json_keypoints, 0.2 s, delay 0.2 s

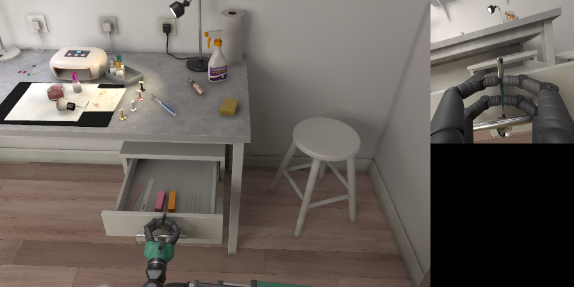R 711 -177 75, 17 -98 11, -96 -19 -21, 3, tips 18 -11 130, 18 9 130, -18 7 130, -18 -7 129. Camera 379 615 1090, 15 -76 -63, -98 -20 1
{"arm": {"points": [691.5, -59.0, 61.4, 722.5, -174.4, 77.6, 700.3, -178.7, 72.7], "thumb": [18.2, -10.6, 129.9], "index": [18.4, 8.5, 129.8], "middle": [-18.4, 6.7, 129.5], "ring": [-18.4, -6.9, 129.5]}}

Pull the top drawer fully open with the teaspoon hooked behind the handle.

{"arm": {"points": [680.5, 0.1, 61.1, 710.1, -115.5, 77.0, 690.5, -119.3, 72.8], "thumb": [18.3, -3.2, 125.1], "index": [17.4, -2.6, 122.7], "middle": [-18.9, 1.7, 126.9], "ring": [-19.4, -1.7, 126.5]}}
